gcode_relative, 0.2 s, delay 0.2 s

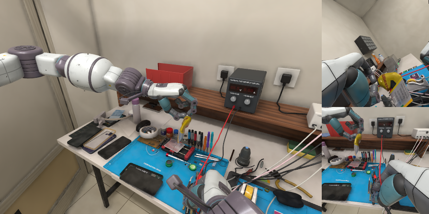R 523 -373 127, 7 51 -86, 99 -15 0, 0, tips 20 47 154, 32 60 154, 6 60 153. L 726 -270 248, 19 -59 -78, -23 75 -62, 0, tips 24 -45 133, 27 -68 135, 9 -55 79. Camera 241 -473 560, 74 49 -47, 54 -84 -2

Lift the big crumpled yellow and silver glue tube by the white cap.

T1 G91 G1 X-2.4 Y2.4 Z-3.0 A0.6 B-0.4 C-1.0 S0.1
T2 G91 G1 X-0.1 Y-0.2 Z0.0 A0.0 B0.0 C0.0 S0.3
